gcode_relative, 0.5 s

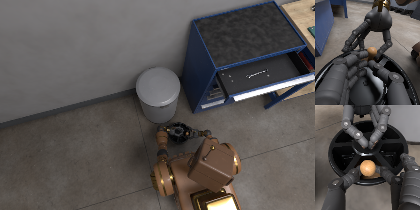R 397 -143 150, 32 67 -67, 90 -43 0, 15, tips 0 -16 145, 23 77 146, 0 17 147, -23 83 144. L 431 -88 172, -30 -89 -35, -95 30 5, 0, tips 0 10 145, 23 -8 147, 0 -8 146, -23 -7 146. Camera 101 205 1975, 36 -7 -93, -27 -96 -3

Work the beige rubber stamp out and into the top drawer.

T1 G91 G1 X-1.6 Y-2.0 Z-5.3 A-0.2 B0.1 C0.0 S0.0
T2 G91 G1 X1.8 Y-1.7 Z4.2 A0.3 B0.1 C-0.2 S0.0
T2 M100 (ring) 0.0 -1.0 0.0
